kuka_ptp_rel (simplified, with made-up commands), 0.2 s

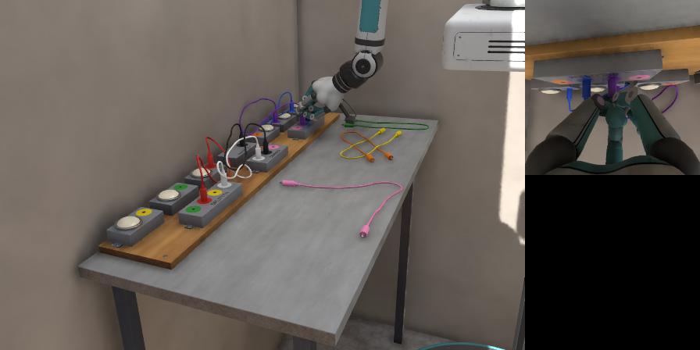R joints 36 61 112 -33 -45 -29, 592 -262 73, 77 -8 -63, 58 50 65, 19, tips 0 20 114, -5 3 130, 4 9 145, 15 -16 87, -10 -2 144. Torso joints 883. Base. Camera 78 1074 473, 41 -83 -38, -91 -42 -5

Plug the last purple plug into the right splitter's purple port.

GRIP(19.9)
